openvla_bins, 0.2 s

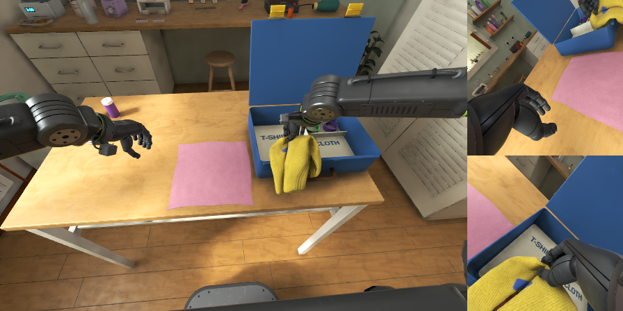R 167 -46 580, 1 75 66, -9 -66 75, 0, tips 15 39 102, 18 51 106, 3 46 105, -10 41 102, -23 43 92. L -243 -15 517, 0 62 79, -43 71 -56, 23, tips 12 -22 104, 17 -57 105, 3 -57 105, -10 -57 102, -24 -59 92. Base. Camera 540, 0 -62 -79

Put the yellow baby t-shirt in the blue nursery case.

127 126 137 125 128 128 0 128 128 128 128 128 128 128 128 128 128 128 128 128 128 128 128 128 128 128 128 128 72 128 128 128 128 128 128 128 128 128 128 128 128 128 128 128 128 128 128
